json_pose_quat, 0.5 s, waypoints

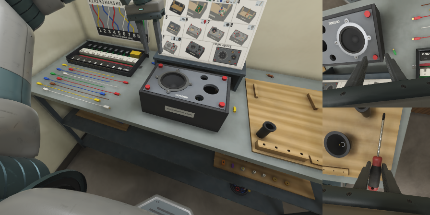R 561 -673 891, 0 4 -100, 1 -100 -4, 31. L 647 249 1020, 0 -18 -98, 0 98 -18, 50. Base. Camera 127 25 1323, 60 22 -77, 34 -94 0
{"right": {"position": [0.561, -0.673, 0.891], "rotation": [0.020, -1.000, -0.004, -0.002], "gripper": 0.031}, "left": {"position": [0.647, 0.249, 1.020], "rotation": [0.001, 0.001, 0.996, -0.090], "gripper": 0.050}, "base": [0.000, 0.000, 0.000]}

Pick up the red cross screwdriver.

{"right": {"position": [0.554, -0.494, 0.943], "rotation": [0.120, -0.970, 0.209, 0.027], "gripper": 0.021}, "left": {"position": [0.561, 0.094, 1.112], "rotation": [0.002, 0.000, 0.956, -0.292]}}
